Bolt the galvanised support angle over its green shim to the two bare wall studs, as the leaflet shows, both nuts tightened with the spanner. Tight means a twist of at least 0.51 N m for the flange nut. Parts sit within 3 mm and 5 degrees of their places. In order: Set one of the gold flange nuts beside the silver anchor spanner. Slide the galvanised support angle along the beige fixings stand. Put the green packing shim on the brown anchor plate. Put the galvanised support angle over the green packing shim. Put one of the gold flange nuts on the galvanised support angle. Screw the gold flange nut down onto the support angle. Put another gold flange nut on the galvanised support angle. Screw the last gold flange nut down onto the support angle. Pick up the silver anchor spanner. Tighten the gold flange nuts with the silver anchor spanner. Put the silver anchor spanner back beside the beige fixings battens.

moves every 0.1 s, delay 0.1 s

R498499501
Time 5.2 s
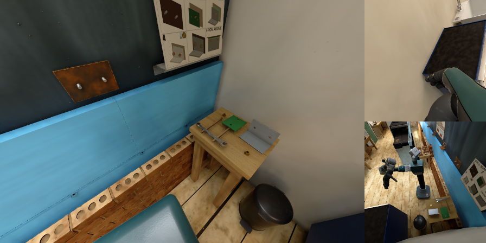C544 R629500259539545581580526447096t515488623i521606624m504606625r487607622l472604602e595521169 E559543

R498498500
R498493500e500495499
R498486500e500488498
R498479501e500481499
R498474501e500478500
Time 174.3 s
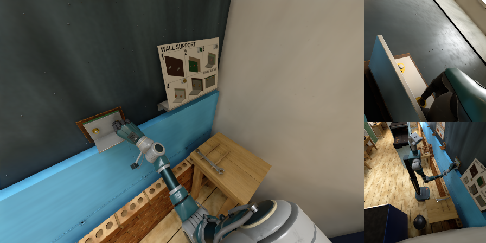C540 R427603356434504575459414469006t516532625i516561625m507545562r490543556l478542551e522645272 E468540

R498498497524497469500t500499500i500502500e561477569
R499499497532496463500t500499500i500502500
R500499497533495462500t500499500i500503500
R500500497534495461500t499496499i500505500m500499504r500498504l501498502
R498501496535496459500t499497499i500505500m500500505r500499503l500499502
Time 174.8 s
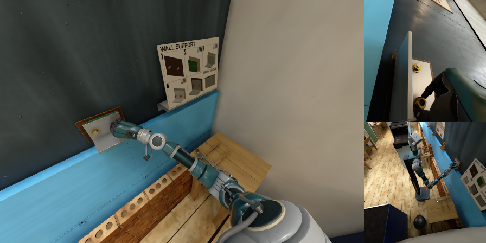C541 R426603355434507575429461441012t516528625i515564625m507545562r490543556l478542551e544631299 E468540

R498500497537496457500m500498508r500498507l500499504
R500499499537496456500i500501500m499499507r500500504l500499503e494463535
R501499500537496457500i500499500m499498505r500500504l501498504
R500500498537496457500m500500502r500500502l501498503
R500500498537496457500m500500502r500500502l501499503
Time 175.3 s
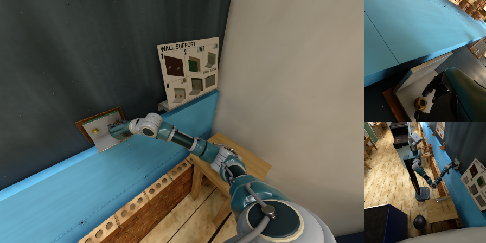C541 R426603355434507575440555442016t515526624i515569625m506543572r490541562l478540556e544614317 E468540

R500500498536496457500t500501500r500500502
R500499499536496457500e468467516
R500499499537496456500r500499501l500500501
R500500498537496457500
R500500498537497457500r500499501
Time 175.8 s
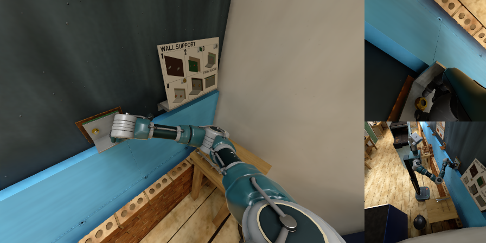C541 R427604355434507574507600496014t515526624i515568625m506543574r490541565l479539559e531596327 E468540

R499500498529498466500
R499500498515499482500
hold
hold
hold
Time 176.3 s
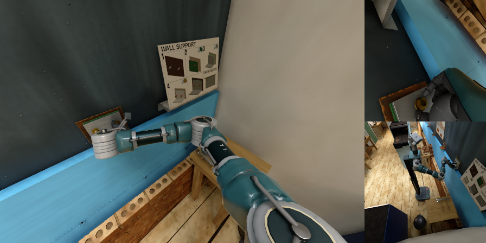C541 R427603355434507575549580535014t515526624i515568625m506543574r490540566l478539559e522587329 E468540

hold
R498500497
R498501497
hold
R499500498
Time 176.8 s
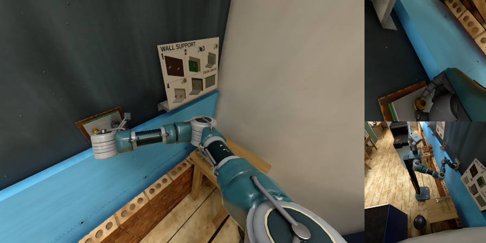C541 R427604355434508575549580534014t515526624i515568625m506543574r490540566l478539559e521587329 E468540

hold
hold
R500499499497498503500t500504500i500495500
R500499499494496505500
R501499499495497504500t500504500i500495500
Rt500503500i500495500
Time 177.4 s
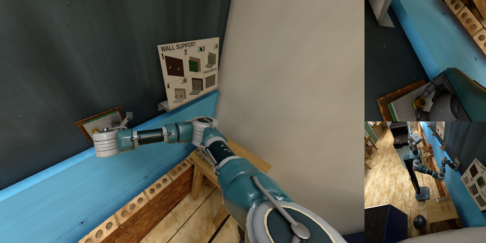C541 R427604355432508573545583532010t515529624i516565626m506543574r490540566l478539559e523588329 E468540

R499500498500499501500t500503500i500495500
Rt500499500i500498500
Rt500508498i501490497m500500499r500500499l501501499
R500499499497501503500t501518494i503482493m500500497r500500497l501501498
R499499498484502517500t502525490i504476489l501500497
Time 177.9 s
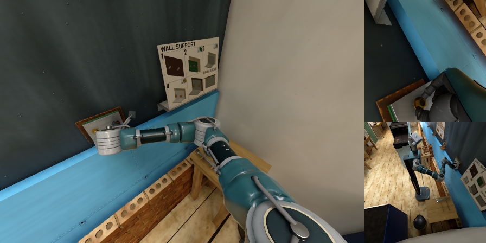C541 R426604355431508571542585531007t515530624i515561626m506543574r490540566l479539559e524588329 E468540

R500499498469504532500m500500497r500500497l501500497
R500499499461504540500t503524491i501475489m500500497r500500497
R501498500460505542500t508523492m500500497r500500497l500500498e532531489
R500499498460504542500t513522492m500500497r500500497l500500498
R498499497460504542500t515523491m500500497l500500498
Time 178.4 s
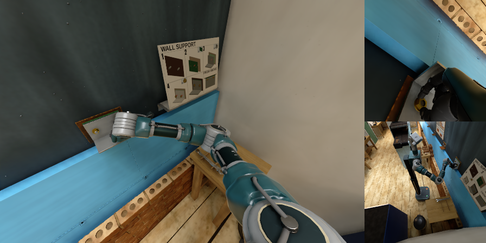C541 R426604355431509572494598482002t508534623i520559625m506543569r490540561l479539555e535598326 E468540

R499499497461504542500i502477490m500500497r500501497l500501498
R499499498461505543500e522538473
R499500498460505542500t505524491m500501498r500501498l500501498
R499501498460504542500e510539467
R499501498461504542500t500525491m500501498r500501498l500501499
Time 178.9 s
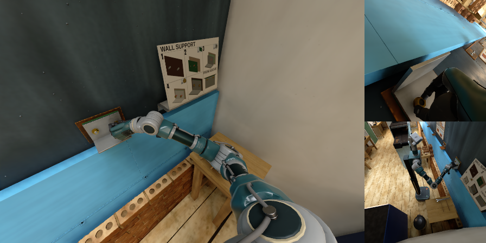C541 R426603355431509572432526431005t520532624i516560625m506544564r490541558l478540552e547620312 E468540

R499501497461504543500e494540460
R499500497460505542500
R498500498460505542500t502526490i504478490r500502499
R498500498460505542500
R499501498463506540500
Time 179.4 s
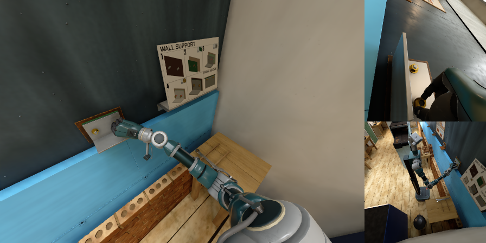C541 R426603355430509571444431454006t517531624i518559625m506545563r490543556l478541551e531642283 E468540

R499502498476504526500e452513446
hold
Rt509526490i500477490m500501500
hold
Rt506519493i500480492
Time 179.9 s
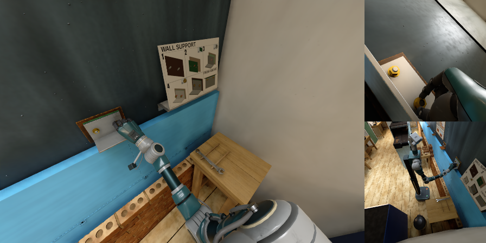C541 R427603356431508571468407479005t515532624i518560625m506545563r490543556l478541551e520645270 E468540

Rt500507498i501493498m500499500
R497500497503500497500t497500500i503500500
R497499497516498483500t496499500i502501500e532494535
R496498497530497468500t498498500i502501500e561480569
R499498498536496463500t499499499i501502499e572461587
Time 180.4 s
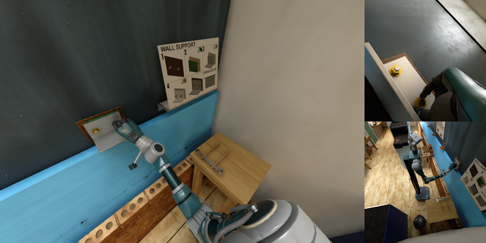C540 R426603356431508572461412472008t514530625i519562626m506544563r490543556l478541551e524644274 E468540

R499499497536495464500t500496499i501505500m500500502r500499501l500499501
R498500496532495466500i498506500m500499506r500499502l500499504
R499500496529496470500t501497500i497504500r500498506l500499503e533437557
R501500497526497472500t501500500i497501500m500500506r500499504l501499506e512463529
R498500495527496470500i497500500m500500506r500498506l501499504
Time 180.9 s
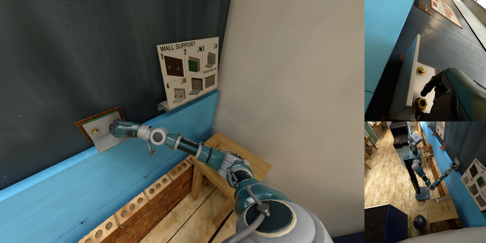C541 R426603355431507572428476434016t514525624i518568626m506543568r490542558l478540554e553617312 E468540

R498499497533496465500r500499505l501499504
R499499499537496461500l500500502
R501500499539496459500
R500499498539496458500m500500501
R500500498539496458500r500500501e471468518
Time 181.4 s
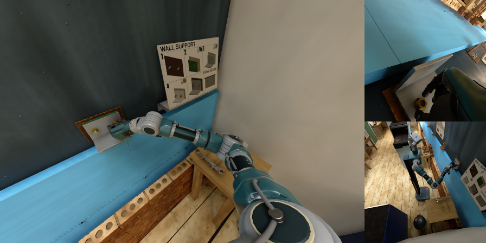C541 R426604355431507572449566444015t515526624i515568626m506543573r490540565l478539559e546599325 E468540

R500500498539497458500
R500500498539497458500
R500499499539496458500
R499500499538496458500
R499500498531497466500
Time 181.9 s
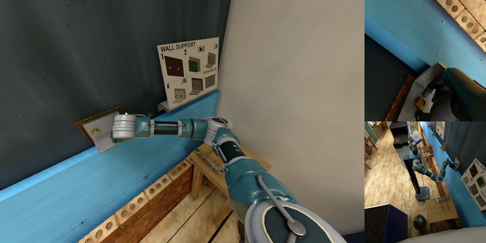C541 R426604355430507572510600500015t515526624i515568626m506543574r490540566l478539559e533587330 E468540

R499500497517499481500
hold
hold
R500500498500500500500
R499500498
